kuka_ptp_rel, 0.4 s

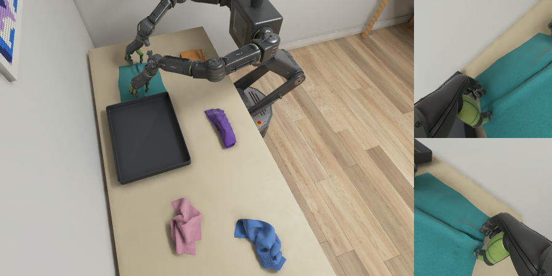R joints 99 20 -112 63 76 -50 59, 686 -126 807, 2 6 -100, 100 -8 1, 38, tips 15 20 124, 21 73 125, 4 73 125, -13 72 122, -28 76 110. L joints 90 17 -96 55 69 -55 43, 702 105 805, 2 -1 -100, -100 7 -2, 40, tips 15 -19 124, 21 -75 126, 4 -75 125, -12 -75 122, -28 -77 110. Torso joints 264. Base. Camera 675 1098 1835, -18 -49 -85, -94 33 0

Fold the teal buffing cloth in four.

R: PTP_REL {A1 -0.09, A2 -0.30, A3 0.16, A4 -0.65, A5 0.27, A6 -0.04, A7 -0.47}
R: GRIP(61.8)
R: SET_thumb({thumb_x -0.2, thumb_y -3.1, thumb_z 0.3})
R: SET_index({index_x -0.1, index_y 3.8, index_z 0.2})
R: SET_middle({middle_x -0.1, middle_y 3.4, middle_z 0.2})
R: SET_ring({ring_x 0.0, ring_y 8.7, ring_z 0.2})
R: SET_little({little_x 0.0, little_y 2.8, little_z -0.6})
L: PTP_REL {A1 -0.01, A2 -0.08, A3 0.05, A4 -0.25, A5 0.09, A6 0.03, A7 -0.21}
L: GRIP(61.5)
L: SET_thumb({thumb_x 0.0, thumb_y 2.6, thumb_z -0.1})
L: SET_index({index_x 0.0, index_y -1.8, index_z -0.2})
L: SET_middle({middle_x 0.0, middle_y -1.8, middle_z -0.2})
L: SET_ring({ring_x 0.0, ring_y -1.9, ring_z 0.2})
L: SET_little({little_x 0.0, little_y -1.3, little_z 0.1})
